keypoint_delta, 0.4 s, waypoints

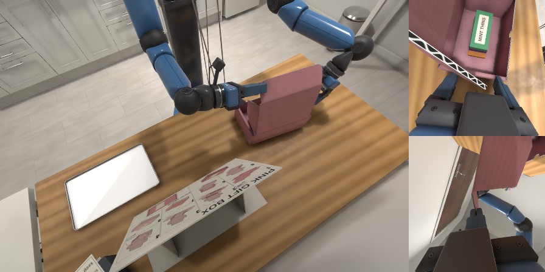R 142 428 394, 96 11 26, -28 56 78, 2. L 352 608 498, -52 83 -18, -34 -1 94, 80. Base. Camera 692, -6 87 48, 100 6 0

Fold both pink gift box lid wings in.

R481534558503494481510501460 L496509501501502501506499493 B500500500
